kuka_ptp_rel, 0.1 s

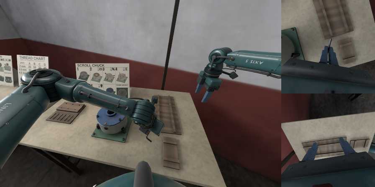R joints 114 47 -117 80 -73 84 -59, 532 -317 203, 0 0 -100, -100 4 0, 71. L joints 93 15 -102 119 61 -73 73, 384 -47 124, 38 -22 -90, -59 -81 -5, 5. Torso joints 431. Base. Camera 116 2 523, 80 2 -60, 2 -100 0

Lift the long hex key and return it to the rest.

L: PTP_REL {A1 -3.74, A2 -0.19, A3 0.68, A4 -2.40, A5 0.98, A6 4.12, A7 3.06}
L: GRIP(0.0)
